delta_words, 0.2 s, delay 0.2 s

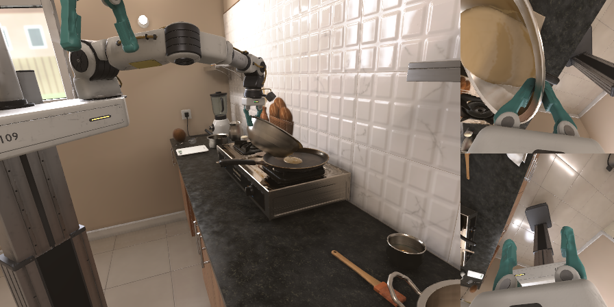R -161 -49 369, 0 100 0, -47 0 -88, 72. L 67 189 951, -8 100 -5, -91 -9 -40, 4. Camera 543, -2 30 95, 100 8 0

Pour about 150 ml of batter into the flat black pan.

R right 0 tipaway 0 L right 12 up 8 away 6 tipnear 1 tipleft 2 close 4
